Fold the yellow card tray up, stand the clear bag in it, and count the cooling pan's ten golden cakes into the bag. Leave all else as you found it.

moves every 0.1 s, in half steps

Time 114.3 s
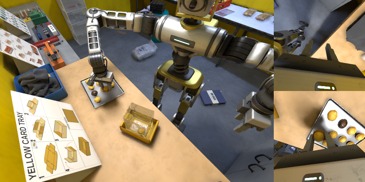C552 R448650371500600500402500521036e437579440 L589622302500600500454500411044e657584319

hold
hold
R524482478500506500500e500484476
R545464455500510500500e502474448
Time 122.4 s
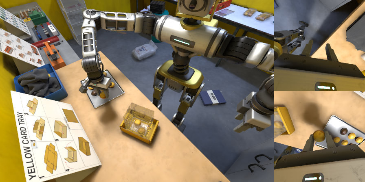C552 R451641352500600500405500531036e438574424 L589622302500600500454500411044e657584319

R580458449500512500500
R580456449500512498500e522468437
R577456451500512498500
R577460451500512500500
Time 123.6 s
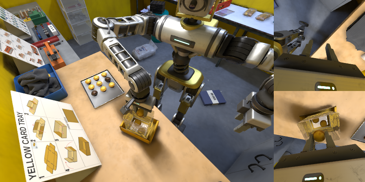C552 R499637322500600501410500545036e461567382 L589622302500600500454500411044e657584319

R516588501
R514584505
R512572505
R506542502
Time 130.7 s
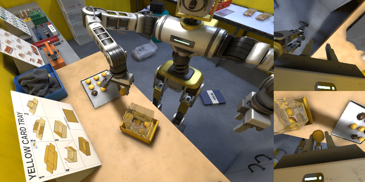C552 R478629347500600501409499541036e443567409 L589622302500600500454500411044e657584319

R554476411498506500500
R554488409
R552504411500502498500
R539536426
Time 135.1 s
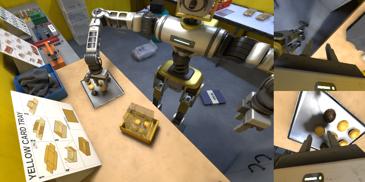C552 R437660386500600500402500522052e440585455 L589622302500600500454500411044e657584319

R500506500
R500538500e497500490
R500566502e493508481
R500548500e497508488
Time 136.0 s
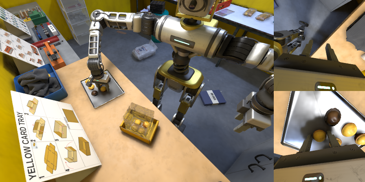C552 R437670387500600500402500522052e439586452 L589622302500600500454500411044e657584319

R500502500
hold
R500498500
R500496500
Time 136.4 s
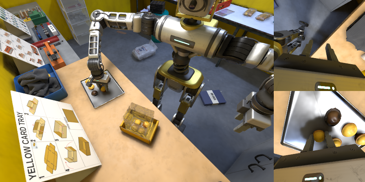C552 R437670387500600500402500522036e439586452 L589622302500600500454500411044e657584319

R500490500
R500466500
R502436498
R511414489
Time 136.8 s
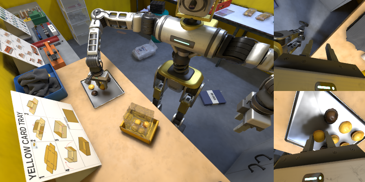C552 R437662386500600500402500522036e440585455 L589622302500600500454500411044e657584319

R517412481
R513446485
R506482494
hold
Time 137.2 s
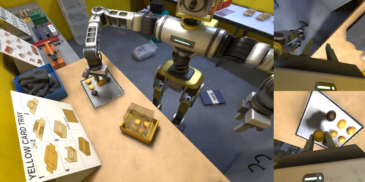C552 R439650384500600500402500522036e440582455 L589622302500600500454501411044e657584319

hold
R522488475500504500500
R545476451500506500500e489478449
R558468438500508500500
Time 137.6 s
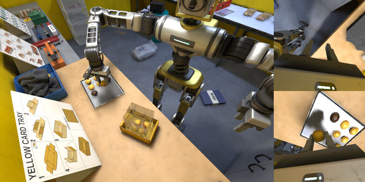C552 R444647378500600500403500524036e439580449 L589622302500600500454500411044e657584319

R561466434500510500500
R563464432500510500500
R565464430500510500500
R565464430500510500500e510468414
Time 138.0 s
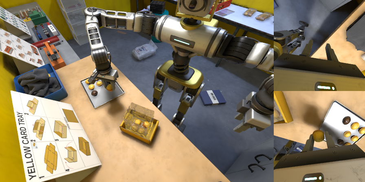C552 R458639363500600501405500532036e438575431 L589622302500600500454500411044e657584319

R565464432500510500500
R565462432498510500500
R565464432498510498500
R565466432500510498500
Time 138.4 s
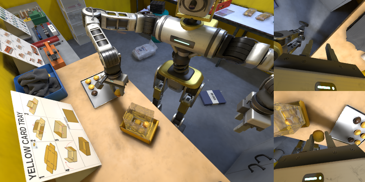C552 R472631348500600500408500539036e442569413 L589622302500600500454500411044e657584319

R565470430500510500500
R565476428500508500500
R567484428
R569498429498502500500e553494423
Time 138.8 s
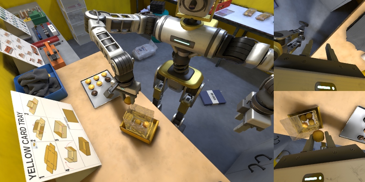C552 R486626332500600501410500544036e451566394 L589622302500600500454500411044e657584319

R565516432e555500430
R550544447
R534568466
R519584483
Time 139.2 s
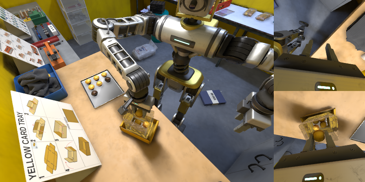C552 R498634320500600501411500545036e461569381 L589622302500600500454501411044e657584319

R509588493
R506582496
R506570496
R504542498
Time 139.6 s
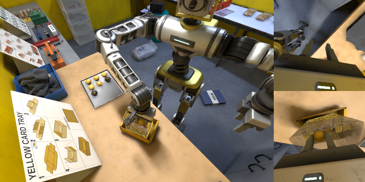C552 R500652319500600500411500545036e462578378 L589622302500600500454500411044e657584319

R502514500
hold
hold
hold
hold
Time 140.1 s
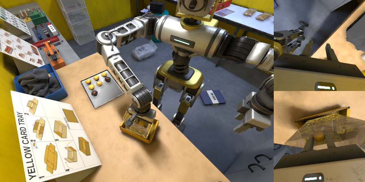C552 R500654319500600500411500545036e463579377 L589622302500600500454500411044e657584319

R500500500500500500516
hold
hold
hold
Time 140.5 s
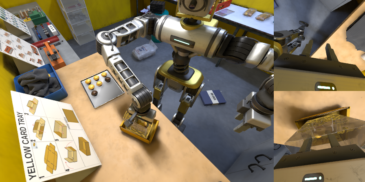C552 R500654319500600500411500545052e463579377 L589622302500600500454500411044e657584319

R498480502
R494446502
R492416503
R492400505
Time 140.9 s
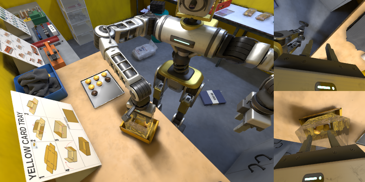C552 R499641319500600500411500545052e461574379 L589622302500600500454500411044e657584319

R479406519
R459426539
R442454560
R433486574500498500500
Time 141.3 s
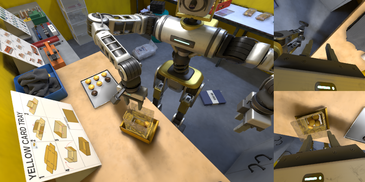C552 R489627329500600499410500544052e454566390 L589622302500600500454501411044e657584319

R429510577502496500500
R429524577502494500500e450508585
R431530577502492500500
R431532577500492500500
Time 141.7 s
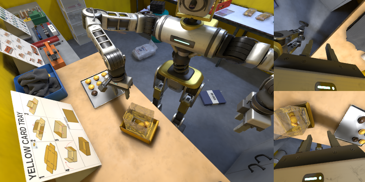C552 R473632347500600500408500540052e443568409 L589622302500600501454501411044e657584319

R429534577500492500500
R429534575502492500500
R431534575502492500500
R431534575500492500500
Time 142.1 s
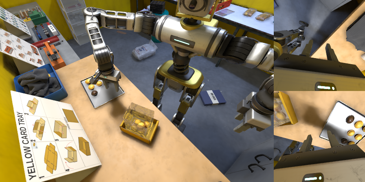C552 R458639364500600500406501534052e438574430 L589622302500600501454501411044e657584319

R431534575500492500500e498522590
R431534575502490500500e506518585
R429532575502490502500e508524583
R429532575500492502500e515528581
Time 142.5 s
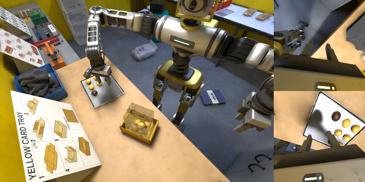C552 R443647381500600500404500527052e439580450 L589622302500600500454500411044e657584319

R429534577500492500500
R431536575500492500500
R439540566500494500500
R455552549
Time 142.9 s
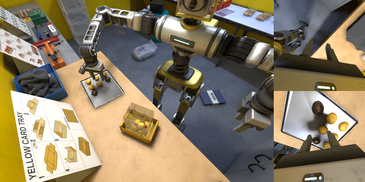C552 R429656397501600500403501522052e444585465 L589622302500600500454500411044e657584319

R472544530502498502500
R489520511
R498504502
hold
R500500500
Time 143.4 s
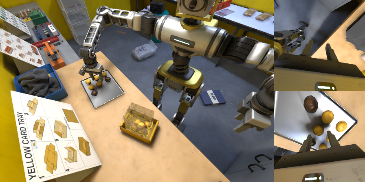C552 R427660399500600500402500522052e445586466 L589622302500600500454500411044e657584319

R502520498
R506556496
R506562496
R504532498
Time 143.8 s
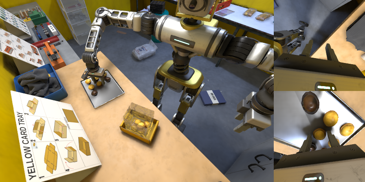C552 R428669399500600501402500522052e443587464 L589622302500600500454500411044e657584319

hold
hold
hold
hold
R500500500500500500484
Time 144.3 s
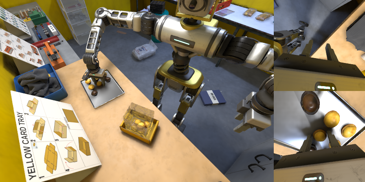C552 R428670399500600500402500522052e443587463 L589622302500600500454500411044e657584319

hold
hold
hold
R500498500
R500490500
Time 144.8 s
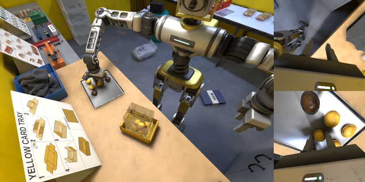C552 R428670399500600500402500522036e443587463 L589622302500600500454500411044e657584319

R500464500
R502436498
R511416489
R519414479
